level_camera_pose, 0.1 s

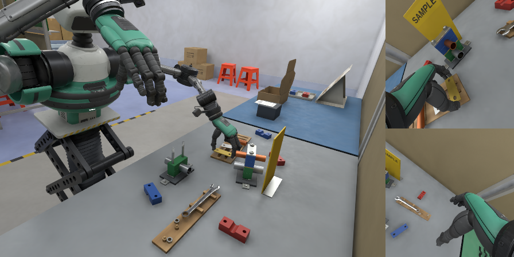R -99 123 436, 0 100 0, 82 0 -58, 96, tips 15 -12 123, 21 106 124, 4 106 125, -13 107 122, -28 104 102. L 149 451 783, 0 100 0, -85 0 52, 69, tips 15 -5 124, 24 -89 125, 6 -89 125, -10 -40 62, -21 -40 56. Base. Camera 483, 2 42 91, 100 -6 0
R475531359500600500582500442096t500500500i500500500m500500500r500500500l500500500 L537613446500600500415500552069t500500500i500500500m500500500r500500500l500500500 B500500500

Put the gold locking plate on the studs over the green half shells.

L532606442500600500427500568054t501482499i499510500m500509499r500500497l501500499
